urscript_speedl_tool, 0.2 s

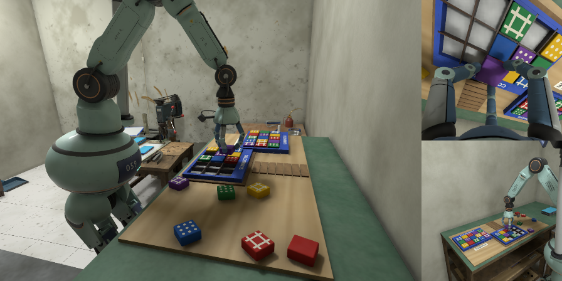R 48 277 827, 0 100 0, 35 0 94, 48, tips 0 -30 145, 29 15 146, -29 15 146. Base. Camera 366, -1 29 96, 100 5 0

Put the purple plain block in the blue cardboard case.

speedl(in_tool([-0.055, -0.159, 0.050, -0.04, 0.01, -0.25]), a=5)
rq_move(196)
set_thumb([0.000, 0.000, 0.000])
set_index([-0.005, 0.010, 0.000])
set_middle([0.000, 0.000, 0.000])
set_base([0.000, 0.000, 0.00])
